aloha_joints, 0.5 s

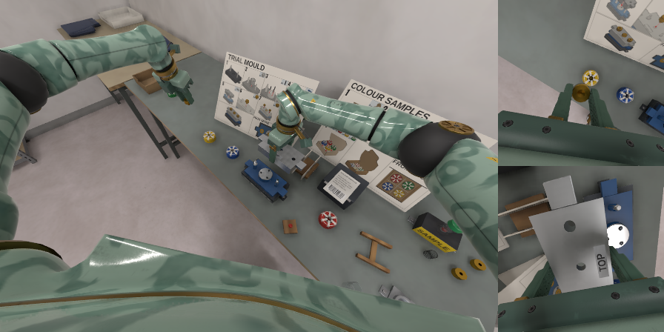R joints 81 7 -94 65 -129 95 -24, 524 -22 123, 0 0 -100, -82 57 0, 80. L joints 94 44 -100 64 113 -74 27, 634 352 215, 29 -7 -95, -25 -97 -1, 27. Torso joints 388. Base. Camera 120 14 612, 55 11 -83, 19 -98 0
[1.647, 0.762, -1.753, 1.119, 1.969, -1.296, 0.475, 0.24, 1.411, 0.123, -1.638, 1.136, -2.252, 1.650, -0.418, 0.73, 0.388, 0.000, 0.000, 0.000]

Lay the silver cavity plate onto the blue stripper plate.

[1.648, 0.762, -1.753, 1.122, 1.968, -1.296, 0.478, 0.00, 1.384, 0.101, -1.662, 1.333, -2.312, 1.668, -0.203, 0.64, 0.388, 0.000, 0.000, 0.000]
